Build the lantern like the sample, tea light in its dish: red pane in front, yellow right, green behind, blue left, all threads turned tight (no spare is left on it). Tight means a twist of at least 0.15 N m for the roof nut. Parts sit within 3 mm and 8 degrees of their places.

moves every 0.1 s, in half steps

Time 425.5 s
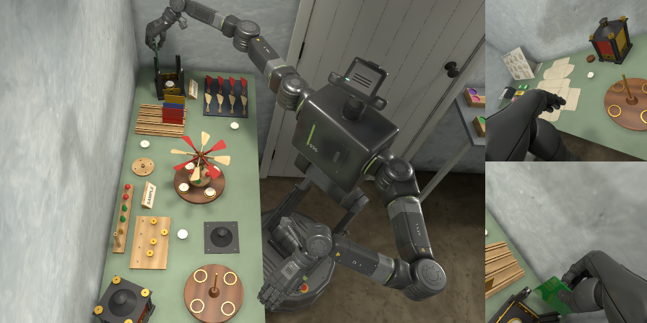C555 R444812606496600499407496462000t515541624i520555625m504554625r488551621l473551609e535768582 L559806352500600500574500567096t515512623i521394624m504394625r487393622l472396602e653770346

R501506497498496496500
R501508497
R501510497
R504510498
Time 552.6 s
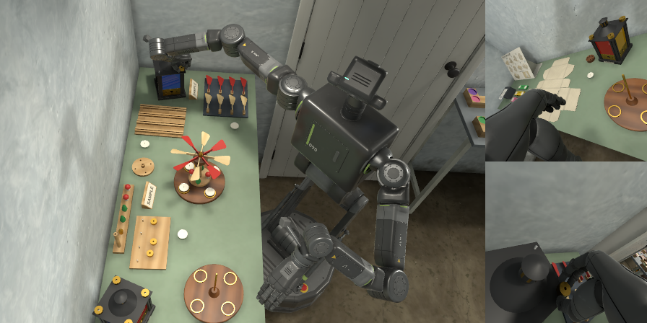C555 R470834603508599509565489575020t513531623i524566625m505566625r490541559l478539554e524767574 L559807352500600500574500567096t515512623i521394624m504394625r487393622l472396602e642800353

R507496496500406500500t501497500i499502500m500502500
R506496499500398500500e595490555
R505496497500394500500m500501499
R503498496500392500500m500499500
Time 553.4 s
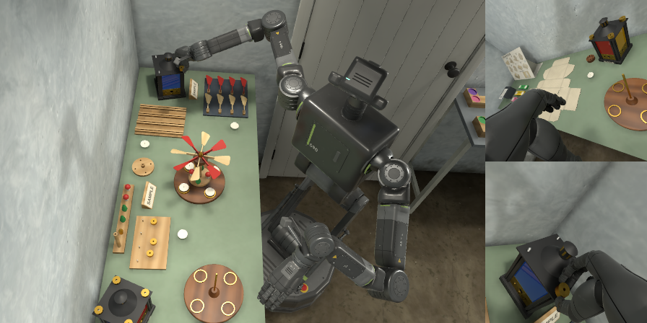C555 R471833603493599509433489573021t515529624i524565625m506565625r490540565l479539559e563761591 L559806352500600500574500567096t515512623i521394624m504394625r487393622l472396602e642801353

R502500499498402501500t501501500i500499500m500499500l500500501
R500498500499426503500t502513496i499494498m500495498r500501499l500500499
R498498496499486503500t503524491i498488496m499489495r500500497l500500497
R497498495498548501500t503528488i498485495m499487494l501500497
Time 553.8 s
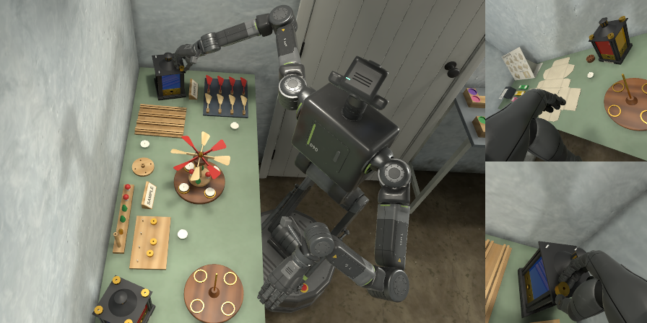C555 R471834603490599506413489548016t515533623i524564625m506563624r490540564l479539558e569755591 L559806353500600500574500567096t515512623i521394624m504394625r487393622l472396602e642801353

R495496494498590501500t502522491i498488496m500490495r500500497
R496496496501606502500t504524491i498487496m500488495r500500497l501501498
R494496496503610501500t504525490i498486495l500500498
R494496496502610499500t504524490i498487495r500500497l500500498e397528478
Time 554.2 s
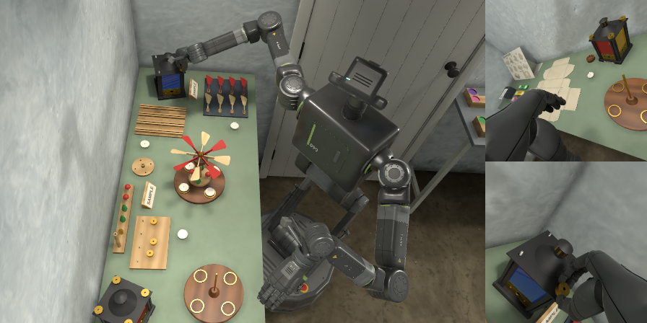C555 R471833603496599511464488593015t514533623i524563625m506562624r490540561l479540555e558762591 L559806352500600500574500567096t515512623i521394624m504394625r487393622l472396602e642801353

R494496496500610500500t504523491i498489496m500490496r500500497l500500498
R495496498500610500500t504520492i498491497m500491496l500501498
R496496497502610499500t505519493m500492496r500501498l500501498
R496496497502608499500t504513496i499494499m500494498
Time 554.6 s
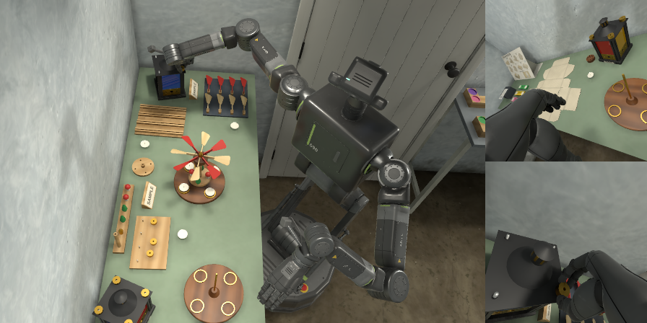C555 R470834603504599511537489592016t514533623i524563625m506563624r490540558l479540553e537767583 L559806352500600500574500567096t515512623i521394624m504394625r487393622l472396602e642801353

R496496497502604499500t501504499i500498499m500498499r500500501l500500501
R497496499500596500500t500499500i500500499m500501500
R499496498500540500500t500499500i500501500m500501500
R501496497502468499500t500498500i500502500m500501500l500499500
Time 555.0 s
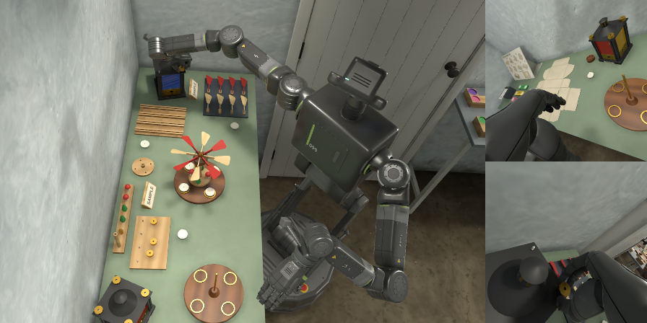C555 R470834603508599508574489566019t513531623i525565625m506565625r490540559l478540554e522768573 L559807352500600500574500567096t515512623i521394624m504394625r487393622l472396602e642801353

R504496496502418499500t500498500i500502500m500501500e572496554
R505496497500402500500t500497500i500502500m500502500
R505498497498396501500i500501500
R505498497500394500500i500499500e605484548
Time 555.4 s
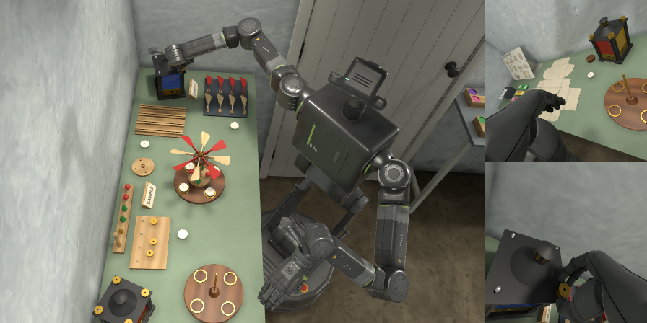C555 R470833603501599511512488599024t513528623i525567625m506567625r490540559l478539553e539766584 L559806352500600500574500567096t515512623i521394624m504394625r487393622l472396602e642801353

R505498497500394500500m500500499
R505498497500392500500t501498500i499500500m501500500r500500502l501500502
R504496500500392500500m500501500r500499503l500500503
R504498500498392501500t502498501i499502501m500501501r500500502l500500503e597480516
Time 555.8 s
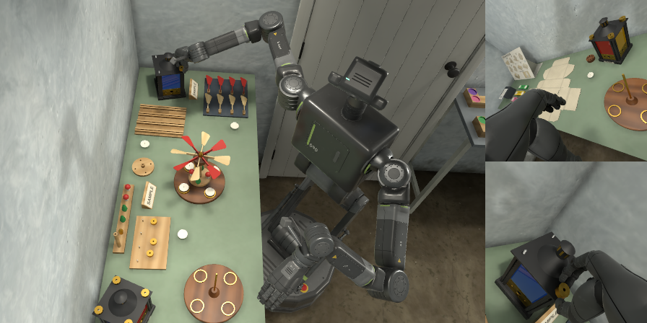C555 R471833603494599510441488580026t514527623i524567625m506568625r491540561l478539556e560762591 L559806352500600500574500567096t515512623i521394624m504394625r487393622l472396602e642801353

R504500500498398501500t501503501i500497501m500496501r500500505l500500505
R504500498498404501500t501503501
R500498500499430503500t501504500i500495500m500495500
R496496502499466503500t501503499i499497499m500498499
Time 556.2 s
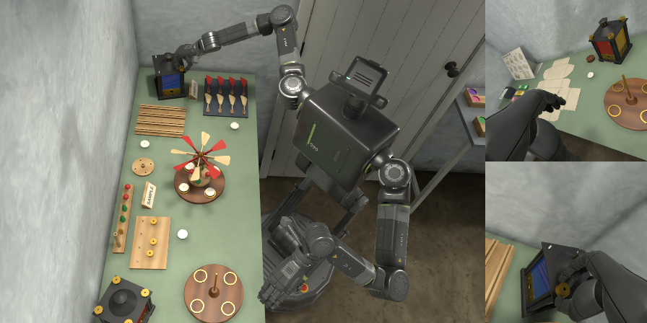C555 R471833603489599504407488535020t515529624i524564626m506565626r491540566l478539560e570754591 L559806353500600500574500567096t515512623i521394624m504394625r487393622l472396602e642800353

Rt501511497i499494498m500494497r500501498l501500498
Rt502520494i499491497m500491496r500500497
Rt502526490i498488496m499489495l501500497
Rt502526490m499488495r500500497l501500497
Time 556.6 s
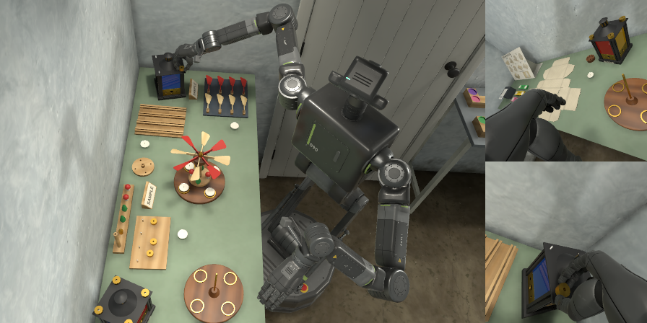C555 R471834603489599504407488534016t516532624i523562625m506563625r491540563l479539557e569753591 L559806352500600500574500567096t515512623i521394624m504394625r487393622l472396602e642800353

R499496498i498487496m499487495r500500497
R499496498500518500500t502523491i499488496m500488495l500500498
R500498496500548500500t501522492i499489496r499500497l500500498
R498498496500576500500t501518494i499492497m500491496l500500498
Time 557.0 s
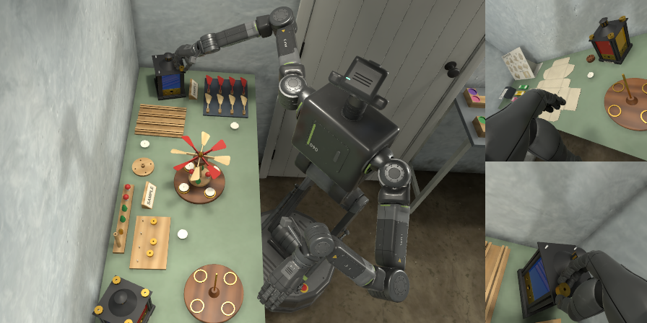C555 R471834603490599505416489552016t515532624i524562625m507564625r490540560l479539554e570756592 L559806352500600500574500567096t515512623i521394624m504394625r487393622l472396602e642800353

R497496495502594499500t501515495i498493498m499492497r500501497l500501498
R497496495502604499500t501513496i498494498m499493497r500501498l500501498
R496496496502608499500l500501498
R496498497500608500500t501512496i499494498r500501499e398526475
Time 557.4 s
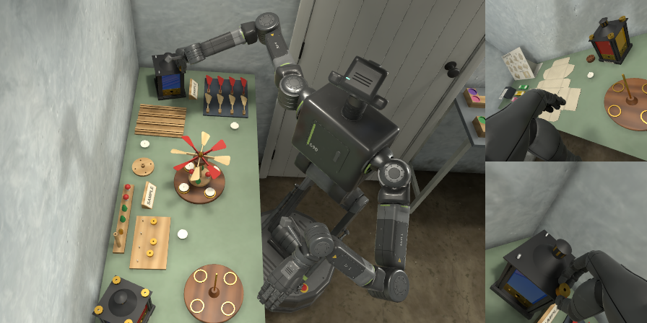C555 R470833603496599511471489595017t514531624i523562625m506564625r490541557l479541552e556763590 L559806352500600500574500567096t515512623i521394624m504394625r487393622l472396602e642800353

R498498496500608500500t502513496l500501499
R498496496501608497500t503515495i499494498m500492497r500501499
R498496496501608497500t503518494i499492498m500491497r499501499
R498498496499604498500t501510497i499496499m500495498r500501500
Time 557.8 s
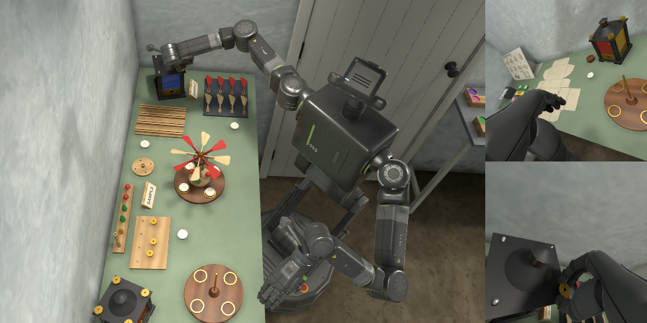C555 R470833603505599511543488589016t514532624i524562625m506564625r490542556l478541551e535767582 L559806353500600500574500567096t515512623i521394624m504394625r487393622l472396602e642801353

R499498498500598500500t500501500i500499500m500499500r500500501
R499496498500578500500t500498500i500501500m500501500
R500496496500514500500t500498500i500501500m500501500r500499500
R503498496500448500500t500497500i500502499m500501499
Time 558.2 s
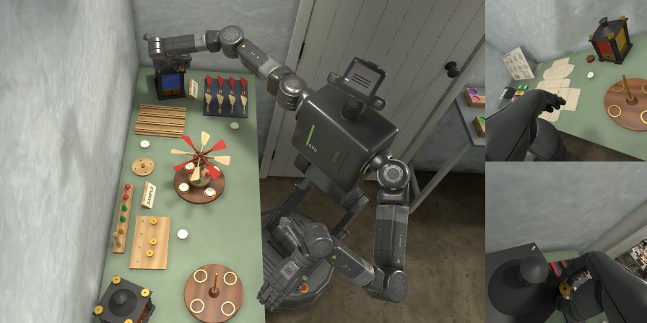C555 R470833603508599508570488571021t514530624i524565626m506567626r490541557l478541551e523769574 L559807352500600500574500567096t515512623i521394624m504394625r487393622l472396602e642801353

R507498496500408500500t500497500i499502499m499501499e584494561
R507496496500396500500m499502499e597494559
R505498497500394500500m500501500e600494553
R504498498500392500500t500499500
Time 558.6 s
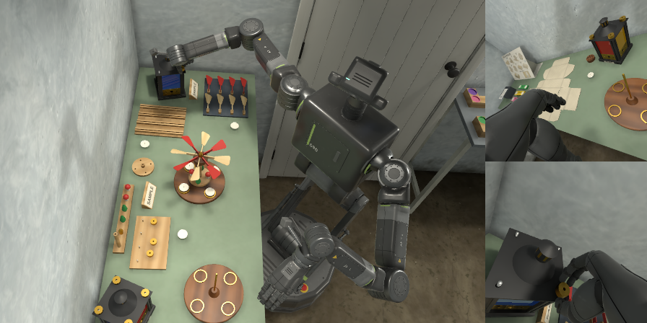C555 R470833603501599512506488599025t514527624i523567625m506568625r490541557l478541551e541767585 L559806352500600500574500567096t515512623i521394624m504394625r487393622l472396602e642801353

R504498500500394500500r500500501l500499501
R504496500500394500500t501500501i500501501r500499509l501498508
R504496500500394500500t501503501i500497501m500496501
R504498500498394501500t501504500m500496500
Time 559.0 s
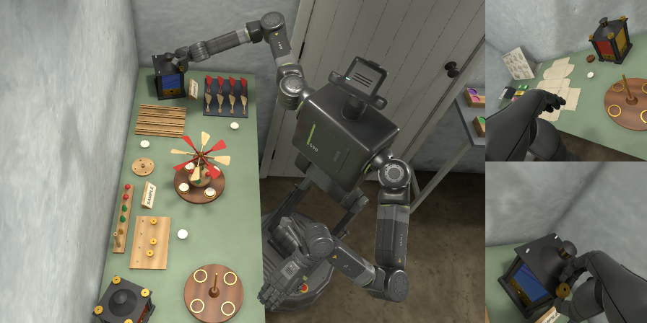C555 R471833603494599509437489577023t515528625i523566626m506566626r490540565l479539558e561763591 L559806352500600500574500567096t515512623i521394624m504394625r487393622l472396602e642801353

R504500503498400501500t500505500i500495500m500495500l500500502
R503498501498410501500t501506499i500498499m500498499e538458499
R500496500499462503500t501515495i499493497m500494497r500501498l500500498
R497496499499526503500t502523491i498488495m500489495r500500497
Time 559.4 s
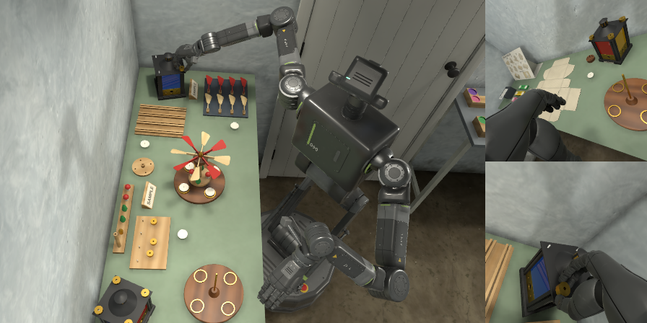C555 R471834603490599505411489544018t515532624i523564625m506564625r490541565l479539558e570756592 L559806353500600500574500567096t515512623i521394624m504394625r487393622l472396602e642800353

R496496496499574503500t502520492i499489496m500490495l501500497
R496496496501598502500t503523491i498487496m499488495r500500497
R495494498501608502500t504525490i498486496m499486494r500500497l501501498
R495494498502610499500t504526489l500500498
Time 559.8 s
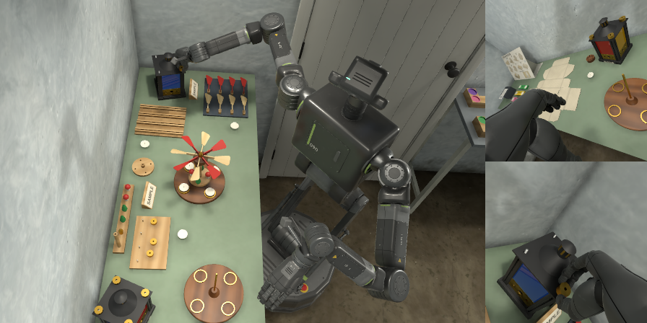C555 R471834603494599510456489589016t514532624i523562625m506564625r491540561l479540555e561764591 L559806352500600500574500567096t515512623i521394624m504394625r487393622l472396602e642800353

R497494499502610499500r500500497l500500498
R497496499502610499500t504524490i498489496m500488495l500500498
R497496499500610500500t503522492i498490497m500489496r499501497l500501498
R497496499501610497500t503519493i499492497m500491496
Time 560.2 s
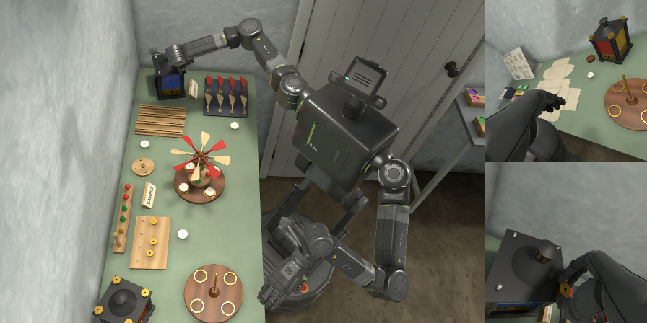C555 R470834603501599511519489598016t514532624i523562625m506564625r490540559l479540553e540767585 L559806352500600500574500567096t515512623i521394624m504394625r487393622l472396602e642800353

R499496498501606497500t501509498i500496499m500495499r500500499
R499496498501598497500t501500500i500499500m499500500r501499501l500499501
R501494497500570500500t500499500i500501500m500501500
R503496496500500500500t500499500i499501500
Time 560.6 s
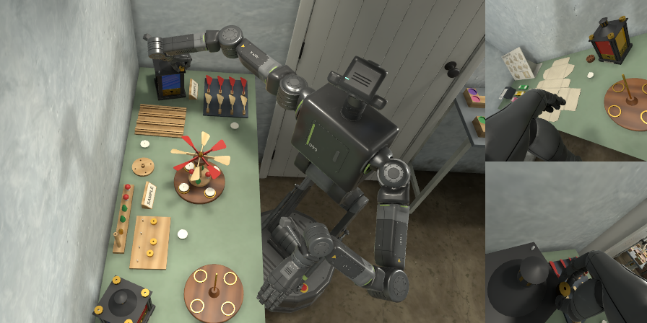C555 R470834603509599507575488565020t514531624i524565626m506566626r491540559l479540553e522768573 L559807352500600500574500567096t515512623i521394624m504394625r487393622l472396602e642800353

R505496497500438500500t500498499i499501499m500501499e557502543
R507496496501406502500t500497500i499502500m500502500
R505496497501396502500t500497500i500502500m500503500e597498559
R504496498500394500500i500502500m500501500
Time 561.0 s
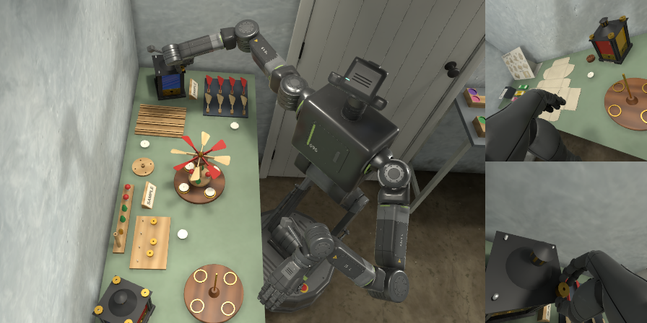C555 R470833603502599512521488597025t514528624i523567625m506569625r491540559l479540554e537768583 L559806352500600500574500567096t515512623i521394624m504394625r487393622l472396602e642801353

R504498498500392500500t500498500i500501500r500500501l501500501
R504498500500394500500r499500503l500500502e613484538
R504498500500394500500t501501501i500497500m500498500r499500507l500500506
R504498500498394501500t501503501i500495500m500495500
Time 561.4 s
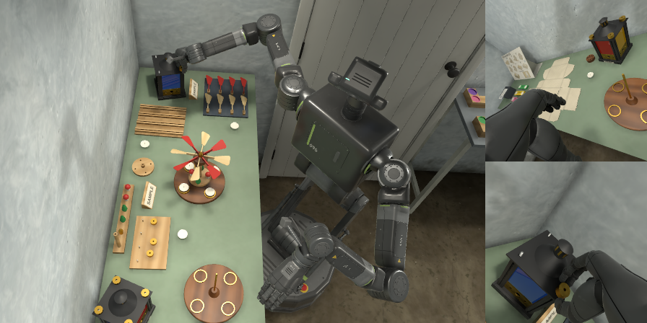C555 R471834603495599510449489585025t515527624i523567625m506567625r490540564l479539557e558765591 L559806352500600500574500567096t515512623i521394624m504394625r487393622l472396602e642801353

R504498500498396501500i500495500
R503498501498402501500i500498500m500498500
R500498500499418503500t501508498i500496499m500497499r500501499l500500499
R499496498499474503500t502519493i499490496m500492496r500500497l500500497
